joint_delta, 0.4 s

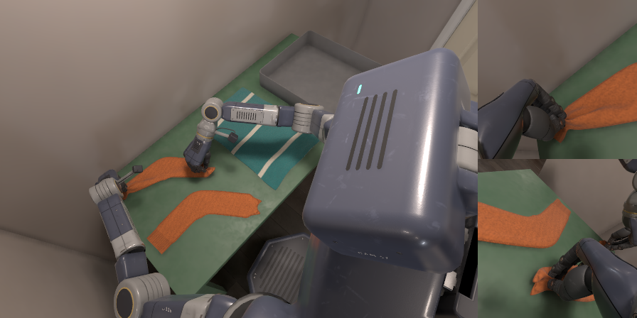R joints 36 50 -67 73 80 -75 -62, 513 -88 853, 1 6 -100, 9 99 6, 0, tips 15 33 125, 21 47 125, 6 49 126, -13 47 121, -28 49 110. L joints 16 64 -68 42 50 -45 10, 721 121 853, 5 -2 -100, -96 27 -5, 0, tips 14 -38 124, 21 -48 125, 3 -48 125, -12 -47 122, -28 -49 110. Torso joints 592. Base. Camera 109 167 1707, 32 -36 -87, -84 -54 -8

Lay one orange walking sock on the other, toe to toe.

R511530505561513470562500t505540480i497480489m499487493r500500500l500500500 L545514502603479428541500t506465481i497521489m502511494l500500500 B500500500
